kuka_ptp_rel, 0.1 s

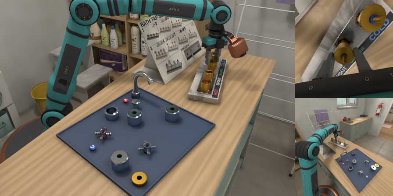R joints -3 18 80 0 82 63, 842 35 82, 0 0 -100, 87 49 0, 45. Base. Camera 567 -1078 652, -2 82 -58, 100 2 -1

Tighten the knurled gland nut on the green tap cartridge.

PTP_REL {A1 -0.01, A2 0.02, A3 -0.02, A4 0.00, A5 0.00, A6 11.91}
GRIP(34.5)
